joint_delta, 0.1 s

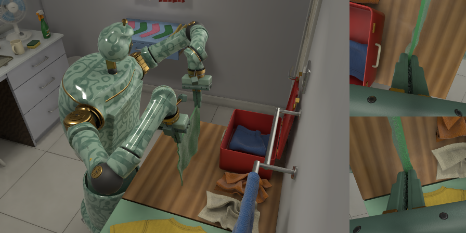R joints 107 47 -61 117 -120 127 -60, 453 -163 273, 11 24 -96, 99 -3 10, 3. L joints 133 30 -93 108 -97 99 -43, 461 59 275, 10 -17 -98, -99 1 -10, 3. Torso joints 213. Base. Camera 752 -948 1026, -29 74 -61, 94 34 -4

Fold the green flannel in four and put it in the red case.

R497494482478479481483498 L487497490480482482487498 B500500500
